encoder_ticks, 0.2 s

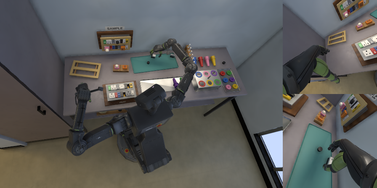R joints 108 56 -106 67 128 -69 -53, 562 -346 109, 0 -1 -100, 53 85 -1, 56, tips 15 11 124, 23 82 125, 6 82 126, -10 40 66, -21 39 60. L joints 34 116 11 118 116 -84 30, 303 357 305, 0 0 -100, -100 0 0, 96, tips 15 12 123, 21 -106 124, 4 -106 125, -13 -107 122, -28 -104 102. Torso joints 333. Base. Camera -248 322 1377, 35 -26 -90, -40 -91 11
3278,2682,841,2806,3502,1262,1444,56,15,11,124,23,82,125,6,82,126,-10,40,66,-21,39,60,2438,3368,2170,3394,3373,1090,2390,96,15,12,123,21,-106,124,4,-106,125,-13,-107,122,-28,-104,102,333,0,0,2048

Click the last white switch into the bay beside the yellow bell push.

3259,2646,854,2734,3513,1244,1412,56,15,11,124,23,82,126,6,83,126,-10,40,66,-21,39,60,2438,3368,2170,3394,3373,1090,2390,96,15,12,123,21,-106,124,4,-106,125,-13,-107,122,-28,-104,102,333,0,0,2048
